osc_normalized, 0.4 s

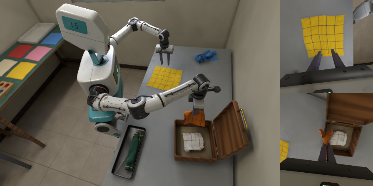R 587 -307 207, 0 0 -100, -17 -99 0, 3. L 486 233 122, 1 -1 -100, -94 33 -1, 43. Base. Camera 380 -800 1052, -9 63 -77, 99 -3 -15

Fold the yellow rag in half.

[0.008, -0.010, 0.000, 0.000, 0.000, 0.000, 0.92, 0.003, 0.050, 0.004, -0.003, 0.014, -0.003, 0.28, 0.000, 0.000, 0.000]
